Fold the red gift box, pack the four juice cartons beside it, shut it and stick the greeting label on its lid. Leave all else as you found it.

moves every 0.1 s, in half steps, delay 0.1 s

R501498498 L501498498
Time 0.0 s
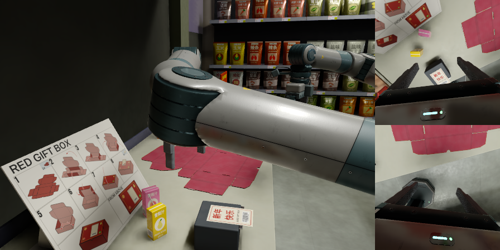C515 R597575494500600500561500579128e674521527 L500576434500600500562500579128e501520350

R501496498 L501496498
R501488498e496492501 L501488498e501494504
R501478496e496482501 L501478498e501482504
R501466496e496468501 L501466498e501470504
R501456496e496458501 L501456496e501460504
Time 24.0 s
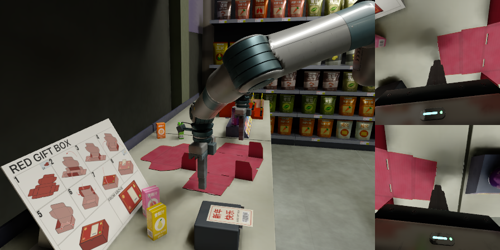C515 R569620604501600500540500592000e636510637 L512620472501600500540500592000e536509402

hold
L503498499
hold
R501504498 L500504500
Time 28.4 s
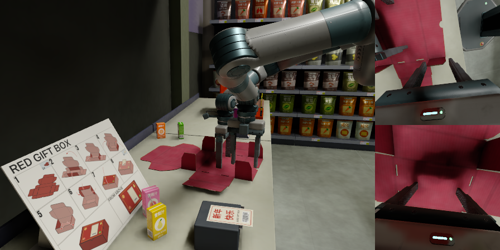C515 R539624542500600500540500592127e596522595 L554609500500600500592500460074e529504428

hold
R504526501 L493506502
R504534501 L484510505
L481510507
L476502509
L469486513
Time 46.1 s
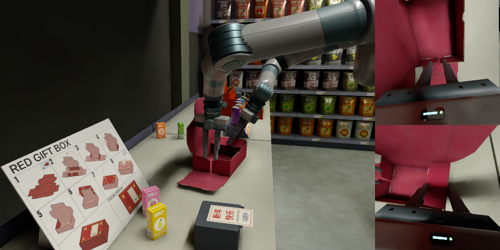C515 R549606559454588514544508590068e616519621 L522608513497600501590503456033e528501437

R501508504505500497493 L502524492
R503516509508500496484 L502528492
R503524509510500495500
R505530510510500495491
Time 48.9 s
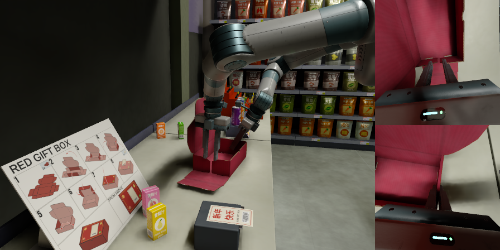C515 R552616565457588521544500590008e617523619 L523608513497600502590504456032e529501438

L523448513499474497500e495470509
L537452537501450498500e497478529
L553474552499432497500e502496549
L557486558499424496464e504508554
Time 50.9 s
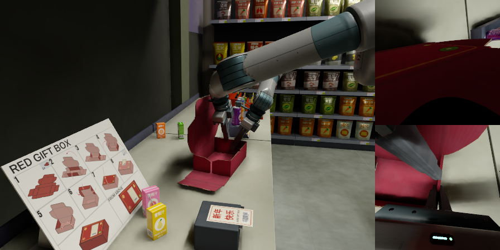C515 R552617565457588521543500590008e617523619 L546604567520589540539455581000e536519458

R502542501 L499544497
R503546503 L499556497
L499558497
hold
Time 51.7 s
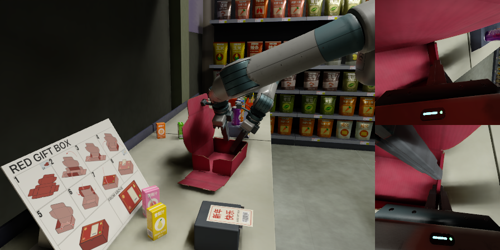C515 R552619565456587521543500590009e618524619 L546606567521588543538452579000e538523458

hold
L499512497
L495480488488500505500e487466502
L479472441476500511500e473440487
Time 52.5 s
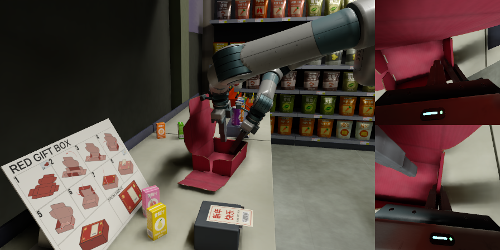C515 R552619565457588520543500590009e618525619 L539602549511597523542474587000e533513454

L433490324459500519500e478444435
L430490329471500512500e482456409
L428488335481500507500e488466390
L425496338e496474373
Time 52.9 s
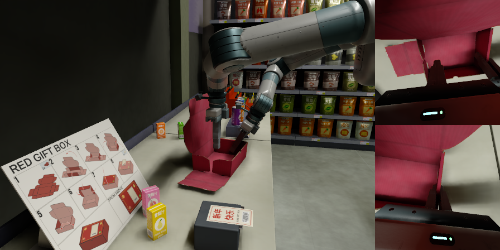C515 R552619565457588520543500590009e618525619 L528601521501600502543498590000e529503443

L427506343e504484373
L429522346e512492374
L430534348e517500384
L431552353
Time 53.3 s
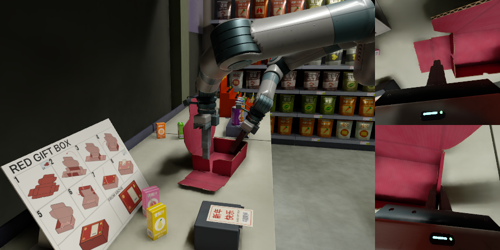C515 R552619565457588520543500590009e618525619 L516602495500600500543500590000e529499422

L435566365
L456590405
L476604449
L493582483e507544517
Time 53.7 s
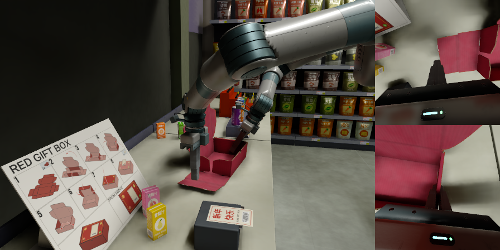C515 R552619565457588521543500590009e618525619 L506614474501600500543500590000e533503407

L499546497
hold
hold
hold
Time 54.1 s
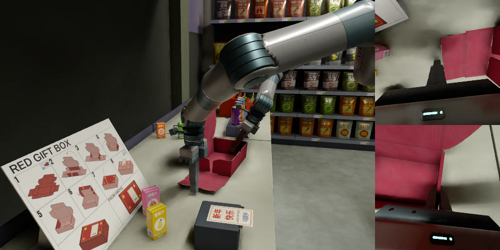C515 R552619565457588521543500590009e618524619 L505622473500600499543500590000e534508408

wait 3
L500498506
hold
L500498506
L501500504
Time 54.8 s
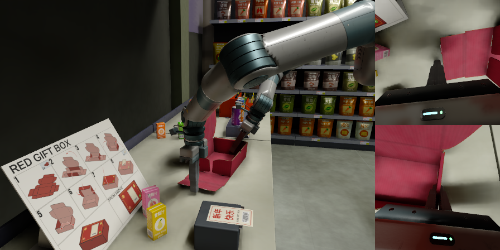C515 R552619565457588521543500590009e618524619 L506622473500600499543500590000e534508409

hold
hold
hold
L503508505
L503514509502500501500
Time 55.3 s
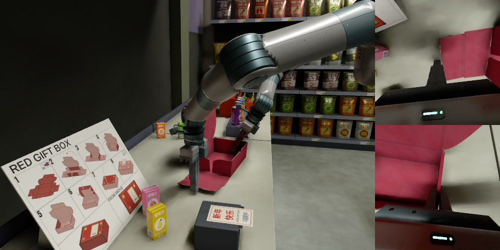C515 R552619565457588521543500590009e618524619 L506622474500600499543500590000e534508409

L505510512
L506494514
L510466522
L515438534
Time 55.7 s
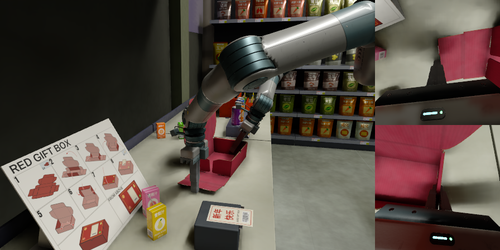C515 R552619565457588521543500590009e618524619 L506623475500600500543500590000e534509410

L524426551
L532426566e485466529
L536430574e484468537
L536434578e484470543
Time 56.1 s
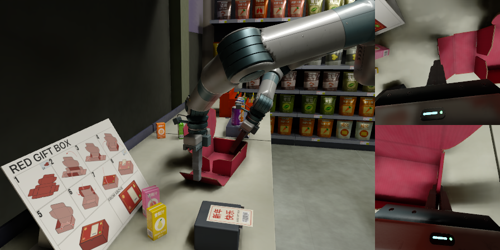C515 R552619565457588521543500590009e618524619 L509613481499600500543500590000e532504411

L538436581505500497500e487472536
L539440583510500495500
L540444586515500492500
L540450581518500491540
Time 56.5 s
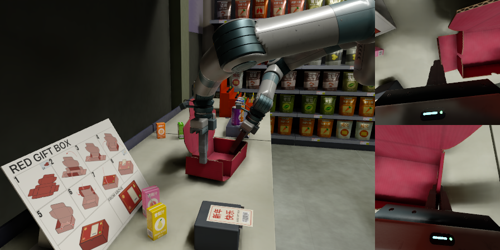C515 R552619565457588521543500590009e618525619 L515602494501600502543498590000e530499417

L529470561527500487540
L519492539536500484540
L514518529544500478516
L517536533550500480500e527560441
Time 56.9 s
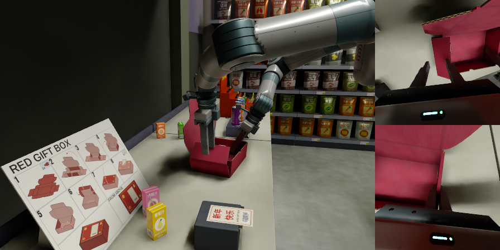C515 R552619565457588521543500590009e617525619 L520596505507599515542483589054e530500416

L522546543550494495500
L529548549542488513500
L529542541520486529500e512530487
L528534530498488539500e500518519
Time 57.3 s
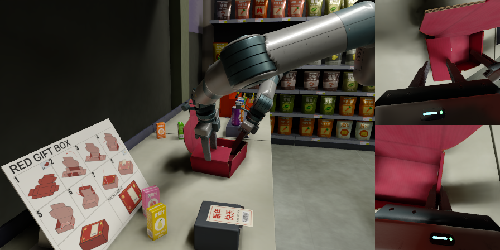C515 R552619565457588521543500590009e618525619 L523602511511590541539458582056e535509407

L524534518481488547496
L515536511470490556500
L510538503466490561490
L503536499470492558500
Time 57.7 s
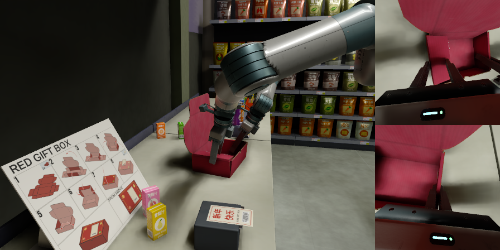C515 R552619565457588521543500590009e618525619 L527608514486592536542472586052e535514411

L500536494475494547490
L495532490484496531500e507532546
L493528487491500514489
L492520485496500505500
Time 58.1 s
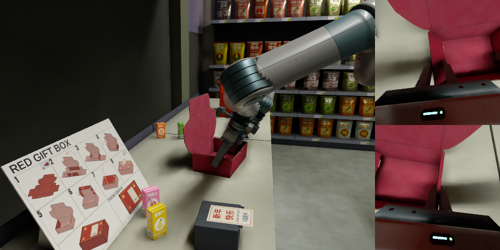C515 R552619565457588521543500590009e617525619 L528614513460589522543498590033e536522422

L494516486497500501490
L493512487498500499476
hold
L500504500
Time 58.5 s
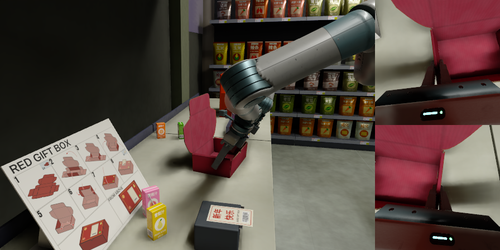C515 R552619565457588521543500590009e618525619 L527616511457588520543500590010e536523422

L500506500500500500500
L500518500
L500530500
hold
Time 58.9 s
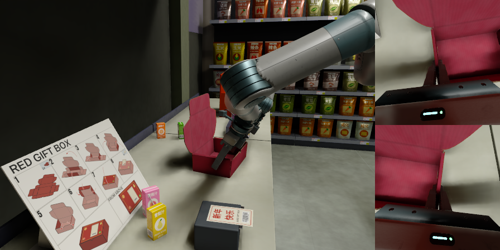C515 R552619565457588521543500590009e617525619 L527616511457588520544500590008e536523422

L500532500
hold
hold
R502512501498500499521
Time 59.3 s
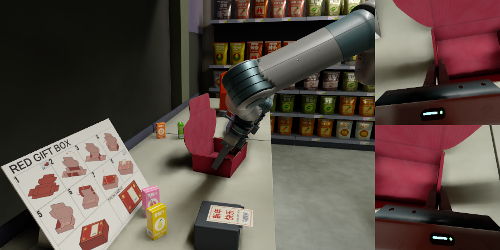C515 R552619565457588521543500590009e617524618 L527616511457588521543500590009e536523422

R504496501
R505458497
R518418491499500497500
R531396487494500486500
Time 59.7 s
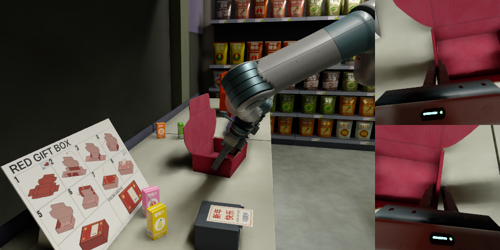C515 R552619565457588520543501590030e618524619 L526617511456588521543500590009e537524422

R531388482487500473500
R499408458482498465500
R458436426478498464500
R431464405473496471500
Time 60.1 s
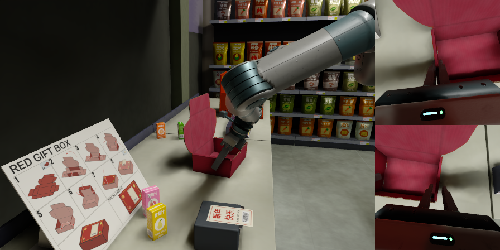C515 R557602562467593515543501590030e616513623 L526617511456588521543500590008e537524422

R425482399466496481500
R429494405461496492500
R433498412457496497470
R436500417456496501500
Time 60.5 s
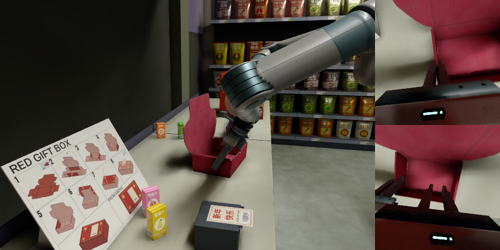C515 R545598546480598498542511590030e606510615 L526617511457588521543500590008e537524422

R434502417455496503500
R433502414457496503500
R429504411459496504500
R421510404468496503500
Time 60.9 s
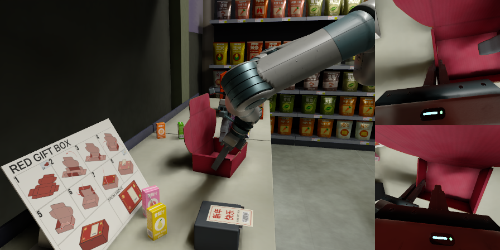C515 R534598532481594473540533586000e604516610 L526617511456588521543500590008e537524422

R419520404479498502500
R439532427
R466542460
R489546488 L500532500
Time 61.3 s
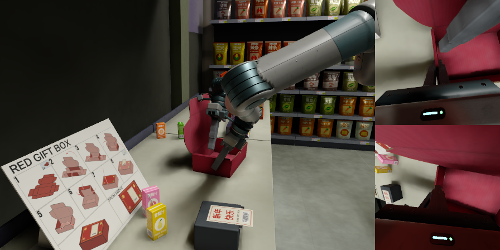C515 R522601516481589459538545581000e598522598 L526617511456588521543500590008e537524422

R498546499 L500536500
R499542502 L500542500
R499548502 L500546500
R500546500 L500544500
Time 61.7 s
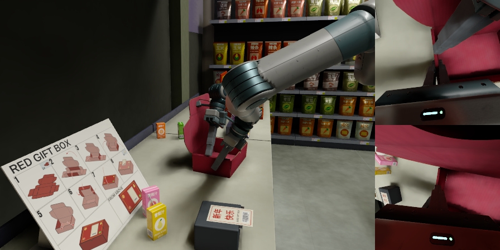C515 R520606515480589458538546580000e598525594 L526617511456588521543500590009e537524422

R501540498
hold
hold
hold
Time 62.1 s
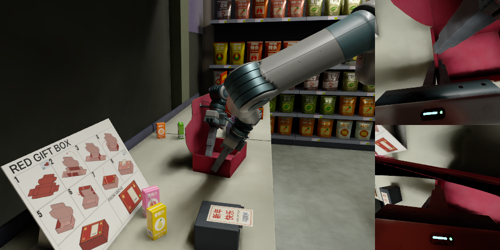C515 R520607515479588457537548579000e598527594 L526619511457588521544500590010e537525422

hold
R501510498 L500520500499500497521
R503480499 L502504501
R509438497 L504456499e489474496
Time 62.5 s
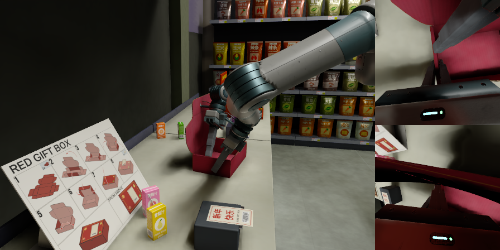C515 R520607515479588457537548579000e598527594 L527621510458588520544500590028e538526422

R521400498 L522416490498500499500e481452488
R555392524 L537390482493500487500e474428488
R583414562 L540384479489500476500e471412493
R600438590 L528402486488500477500
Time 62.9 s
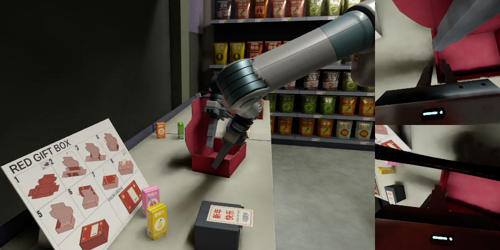C515 R522595515480589459538546580000e598519600 L528612509460589520544500590030e535520420

R603450601e584464614 L514428494492500485500
R604452604e589462610 L502436488
R607452600e598462604 L493432481
R608450598e604464597 L494444479
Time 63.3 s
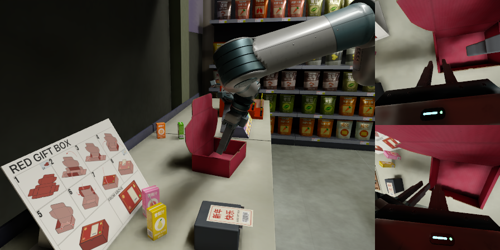C515 R539585531479589459538546580000e611513619 L532597507469594515544500590030e532509419

R609450599e610462591
R609452601e616464584
R606452602e620460577
R604452602e627458571
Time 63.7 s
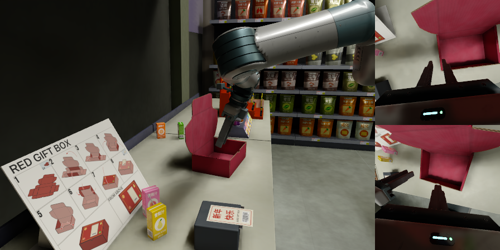C515 R556577547479589459538546580000e629506635 L531590505469594515543500590030e531504416

R600454596e624460560
R573468567e592470541
R542484534
R515494511
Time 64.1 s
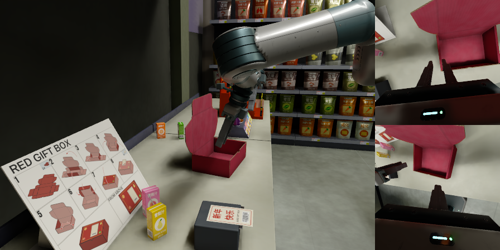C515 R572569563479589459538546580000e650499646 L531590505469594515543500590030e531504416

hold
hold
hold
hold
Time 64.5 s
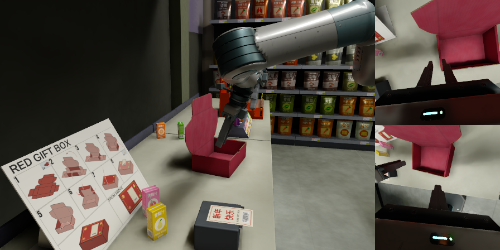C515 R573569564480589459538546580000e652498646 L531590505469594515543500590030e531504416

hold
R505498497 L503498497
L504498495
hold
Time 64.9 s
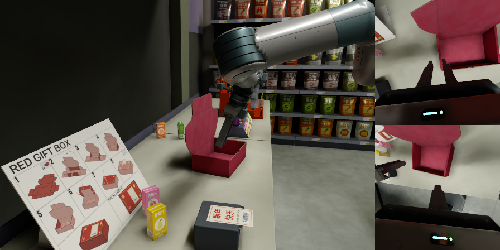C515 R574569564480589459538546580000e652498647 L531590505469594515543500590030e531504416

R503498497
hold
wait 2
B501498501
B503491510
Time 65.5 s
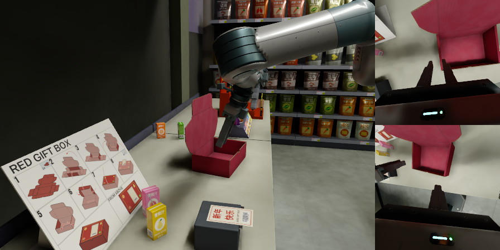C515 R574569564480589459538546580000e652498647 L531590505469594515543500590030e531504415

B507478526
B513465543
B518455556
B520448564
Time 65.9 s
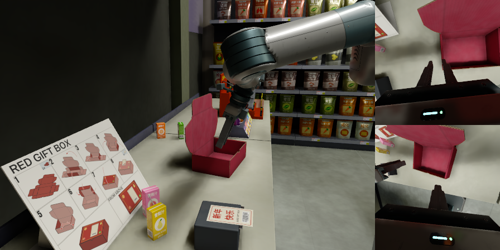C515 R569568564483589458532545583000e641498653 L530590502468594513537499593030e537504414

B521444568
B522445569
B521449564
B517457555
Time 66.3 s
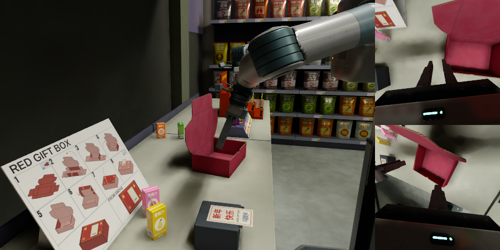C515 R555569569492589455515546588000e608498668 L529590500466594506518500598030e553504413

B512467542
B508480527
B503492511
hold
